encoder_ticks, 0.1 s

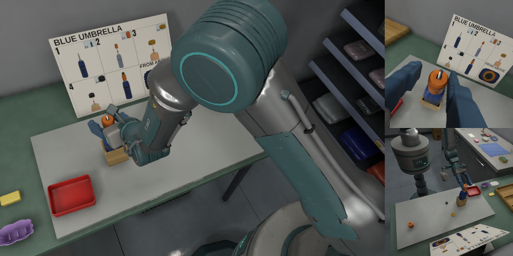R joints -14 48 120 -152 43 -8, 662 77 262, 80 -13 -59, -16 -99 1, 54. Torso joints 398. Base. Camera 219 310 1015, 30 -43 -85, -69 -71 12
1886,2590,3415,324,2538,1957,54,398,0,0,2048

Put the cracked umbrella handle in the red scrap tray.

1889,2595,3409,314,2538,1967,54,398,0,0,2048
